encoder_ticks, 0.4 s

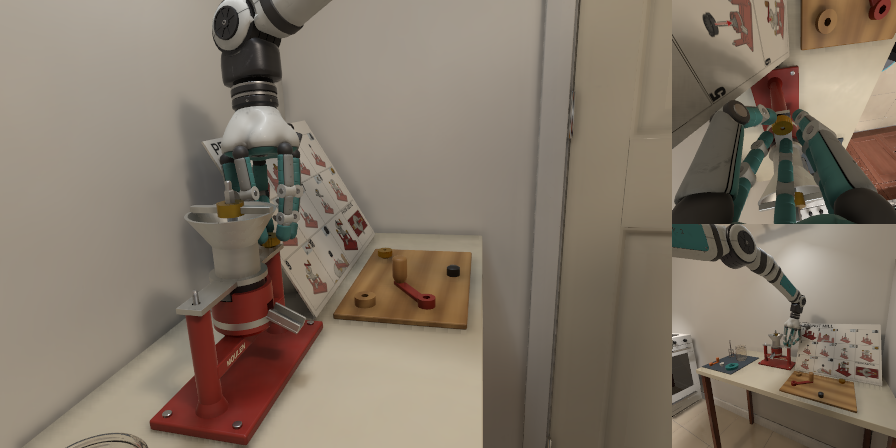R joints 33 69 47 11 73 -135, 666 -330 160, -3 24 -97, -14 96 24, 36, tips 0 -28 145, 25 -4 155, 14 21 155, -12 22 156, -26 -2 155. Torso joints 791. Base. Camera 624 274 320, -7 -96 -27, -99 9 -6
2419,2836,2578,2179,2882,511,36,0,-28,145,25,-4,155,14,21,155,-12,22,156,-26,-2,155,791,0,0,2048

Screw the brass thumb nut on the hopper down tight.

2418,2840,2581,2179,2876,510,38,0,-30,146,25,-4,155,14,21,155,-12,22,156,-26,-2,155,791,0,0,2048
